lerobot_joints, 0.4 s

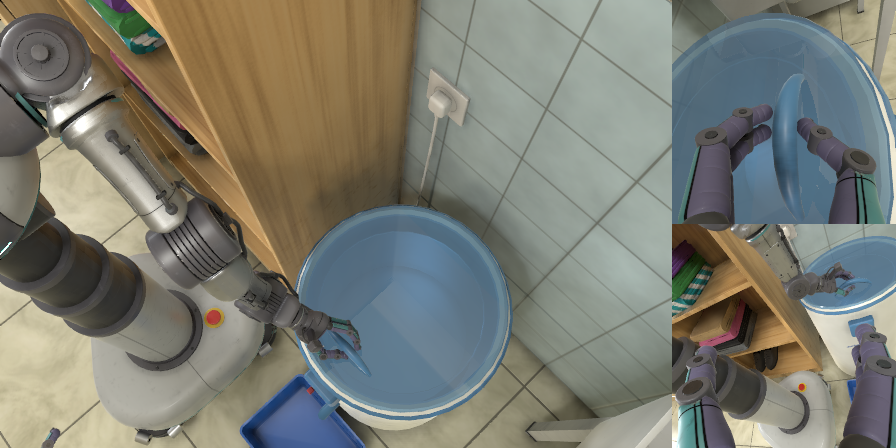R joints 96 39 37 88 16 -56 -20, 304 -83 895, -23 91 -35, 91 8 -40, 83, tips 0 -50 96, 8 49 97, -8 49 97. L joints 60 -3 -10 58 25 50 61, 380 253 661, 75 31 -58, -1 -88 -48, 15, tips 0 14 96, 8 -13 97, -8 -13 97. Torso joints 338. Camera 521 172 1643, -30 20 -93, 67 74 -6
{"right_j1.pos": 95.8, "right_j2.pos": 38.8, "right_j3.pos": 37.2, "right_j4.pos": 88.2, "right_j5.pos": 16.4, "right_j6.pos": -55.7, "right_j7.pos": -20.3, "right_grip.pos": 100, "right_thumb_x.pos": 0.0, "right_thumb_y.pos": -49.8, "right_thumb_z.pos": 96.1, "right_index_x.pos": 7.6, "right_index_y.pos": 49.0, "right_index_z.pos": 96.9, "right_middle_x.pos": -7.6, "right_middle_y.pos": 49.0, "right_middle_z.pos": 96.9, "left_j1.pos": 60.2, "left_j2.pos": -2.8, "left_j3.pos": -9.7, "left_j4.pos": 58.4, "left_j5.pos": 25.2, "left_j6.pos": 49.7, "left_j7.pos": 61.3, "left_grip.pos": 18, "left_thumb_x.pos": 0.0, "left_thumb_y.pos": 13.7, "left_thumb_z.pos": 95.8, "left_index_x.pos": 7.6, "left_index_y.pos": -12.7, "left_index_z.pos": 97.2, "left_middle_x.pos": -7.6, "left_middle_y.pos": -12.7, "left_middle_z.pos": 97.2, "t1.pos": 338.5}

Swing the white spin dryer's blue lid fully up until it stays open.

{"right_j1.pos": 95.7, "right_j2.pos": 38.8, "right_j3.pos": 37.2, "right_j4.pos": 88.2, "right_j5.pos": 16.4, "right_j6.pos": -55.7, "right_j7.pos": -20.3, "right_grip.pos": 100, "right_thumb_x.pos": 0.0, "right_thumb_y.pos": -49.8, "right_thumb_z.pos": 96.1, "right_index_x.pos": 7.6, "right_index_y.pos": 49.0, "right_index_z.pos": 96.9, "right_middle_x.pos": -7.6, "right_middle_y.pos": 49.0, "right_middle_z.pos": 96.9, "left_j1.pos": 60.2, "left_j2.pos": -2.7, "left_j3.pos": -9.7, "left_j4.pos": 58.2, "left_j5.pos": 25.2, "left_j6.pos": 49.6, "left_j7.pos": 61.3, "left_grip.pos": 0, "left_thumb_x.pos": 0.0, "left_thumb_y.pos": 5.8, "left_thumb_z.pos": 95.9, "left_index_x.pos": 7.6, "left_index_y.pos": -4.9, "left_index_z.pos": 97.0, "left_middle_x.pos": -7.6, "left_middle_y.pos": -4.9, "left_middle_z.pos": 97.0, "t1.pos": 338.5}
